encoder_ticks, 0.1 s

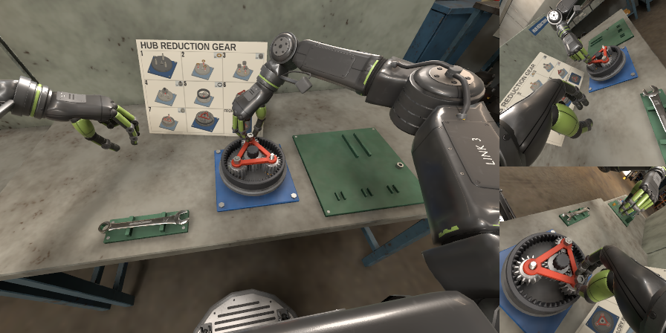R joints 96 26 -97 65 131 -76 -73, 530 -80 107, 0 -1 -100, -29 96 -1, 10, tips 13 32 124, 24 58 125, 6 57 125, -10 40 61, -21 39 55. L joints 60 54 -34 98 103 -82 -33, 479 223 171, 6 -17 -98, -34 93 -18, 26, tips 15 -27 124, 23 -67 126, 6 -67 125, -10 -40 66, -21 -39 59. Torso joints 356. Base. Head -9 50. Camera 100 -11 490, 63 -10 -77, -16 -99 0
3138,2348,948,2793,3539,1182,1217,10,13,32,124,24,58,125,6,57,125,-10,40,61,-21,39,55,2726,2664,1657,3164,3215,1113,1673,26,15,-27,124,23,-67,126,6,-67,125,-10,-40,66,-21,-39,59,356,0,0,2048,1946,2618

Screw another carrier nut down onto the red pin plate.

3197,2439,874,2977,3472,1410,1540,0,17,40,122,23,52,124,5,52,123,-10,40,58,-21,39,53,2729,2664,1657,3163,3216,1110,1674,26,15,-27,124,23,-67,126,6,-68,125,-10,-40,65,-21,-39,59,353,0,0,2048,1946,2618
